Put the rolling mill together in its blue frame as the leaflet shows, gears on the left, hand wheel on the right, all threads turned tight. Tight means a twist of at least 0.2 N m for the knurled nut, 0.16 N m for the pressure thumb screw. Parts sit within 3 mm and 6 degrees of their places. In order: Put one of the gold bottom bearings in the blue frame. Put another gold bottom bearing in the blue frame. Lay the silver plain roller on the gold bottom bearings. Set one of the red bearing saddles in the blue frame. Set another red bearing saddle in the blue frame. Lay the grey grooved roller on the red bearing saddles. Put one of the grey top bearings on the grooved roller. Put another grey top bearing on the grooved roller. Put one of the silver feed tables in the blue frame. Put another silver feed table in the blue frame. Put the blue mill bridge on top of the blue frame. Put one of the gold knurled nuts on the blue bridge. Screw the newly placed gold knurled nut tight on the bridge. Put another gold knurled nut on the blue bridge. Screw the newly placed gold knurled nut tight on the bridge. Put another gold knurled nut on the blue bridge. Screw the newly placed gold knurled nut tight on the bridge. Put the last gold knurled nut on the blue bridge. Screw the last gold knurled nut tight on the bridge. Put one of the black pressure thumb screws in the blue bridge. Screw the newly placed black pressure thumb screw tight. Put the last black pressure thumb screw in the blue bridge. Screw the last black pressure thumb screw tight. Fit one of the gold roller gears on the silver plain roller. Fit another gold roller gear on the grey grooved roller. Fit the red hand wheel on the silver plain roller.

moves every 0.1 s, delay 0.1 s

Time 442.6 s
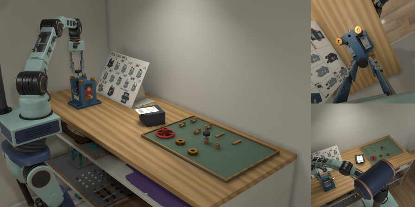C521 R375650796499600500409499458041e366573709

R500500500500496500500
R500500500501477500500
R500500500501456500500
R500500500500447500500
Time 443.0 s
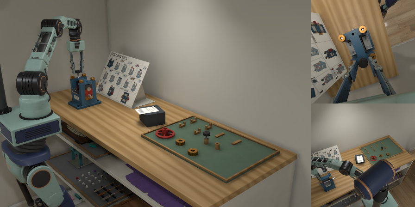C521 R375650796499600501429500429041e368572709

R499500500500446500500
R500500500500445500500
R500500500500445500500
R500500500500445500500
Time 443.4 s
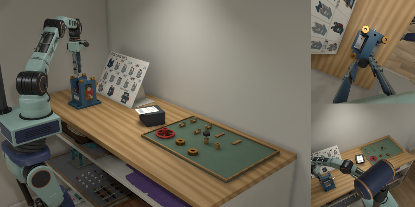C521 R375650796500600500505500400041e371573709

R500500500500446500500
R500500500500446500500e511502499
R500501500500445500500
R500501500500446501500
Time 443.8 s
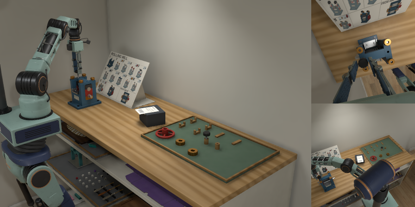C521 R375650796500600500570500428041e374574708

R499500500500445501500
R501500500500446500500
R500500500500446500500
R500500500500445500500
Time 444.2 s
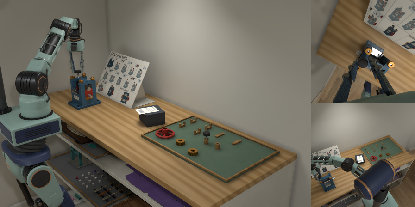C521 R375650796500600500600500503041e377575708

R500500500500446500500
R500500500500445500500
R500500500501446500500
R500500500501446500500
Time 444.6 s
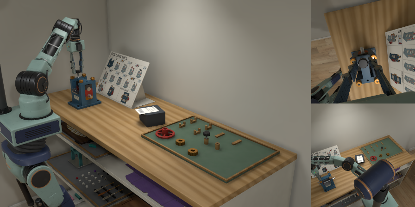C521 R375650796500600500556500583041e381576708

R500500500500446500500
R500500500500445500500
R500500500500449500486e509506501
R500500499500468500500
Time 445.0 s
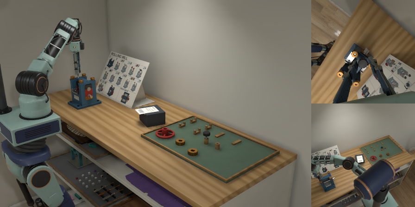C521 R375650796500600500479500598039e384578708

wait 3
R499500500500500500493
R499500500500500500504
hold
hold
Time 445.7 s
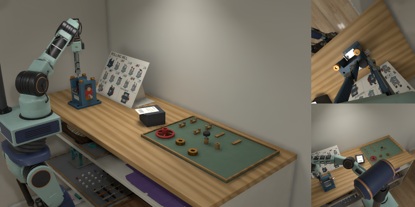C521 R375650796500600500470500595032e385578708

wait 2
R499500500500523500500
R500500500500546500500
R499500500500554500500
R500500500500555500500
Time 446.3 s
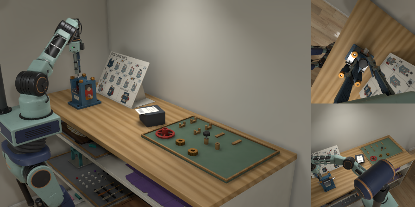C521 R375650796500600500525500597032e382577708

R500500500500554500500
R500500500499554500500
R500500500499555500500
R500500500500554500500
